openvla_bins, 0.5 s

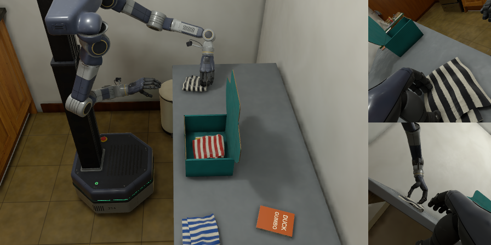R -158 -175 1979, 84 32 43, 53 -65 -54, 75, tips 15 2 125, 21 92 126, 4 92 125, -13 92 122, -27 92 108. L 103 -223 1995, 0 74 67, 11 -66 74, 46, tips 15 -16 124, 21 -77 125, 4 -77 125, -13 -78 122, -28 -80 109. Base. Camera 2044, 0 -72 -69

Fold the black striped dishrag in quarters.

127 131 132 128 129 126 208 128 128 128 128 128 128 128 128 128 128 128 128 128 128 128 128 131 131 128 129 128 123 128 128 128 128 128 128 128 128 128 128 128 128 128 128 128 128 128 128
